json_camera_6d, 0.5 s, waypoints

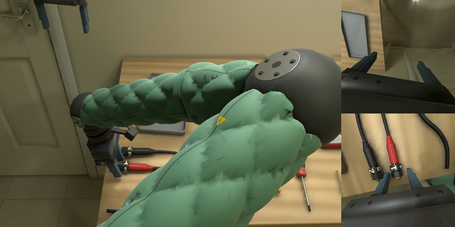R -145 143 875, 22 72 66, -1 68 -74, 46. L -297 -249 896, -1 73 68, -98 -13 12, 110. Camera 1545, 1 -73 -68
{"right": {"position": [-0.145, 0.143, 0.875], "rotation": [0.976, -0.152, -0.153, -0.010, 0.677, -0.736], "gripper": 0.046}, "left": {"position": [-0.297, -0.249, 0.896], "rotation": [-0.173, 0.668, -0.724, -0.985, -0.127, 0.118], "gripper": 0.110}}

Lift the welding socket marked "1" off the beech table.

{"right": {"position": [-0.145, 0.145, 0.875], "rotation": [0.977, -0.152, -0.152, -0.008, 0.679, -0.734], "gripper": 0.006}, "left": {"position": [-0.298, -0.249, 0.895], "rotation": [-0.173, 0.669, -0.723, -0.985, -0.126, 0.119], "gripper": 0.110}}
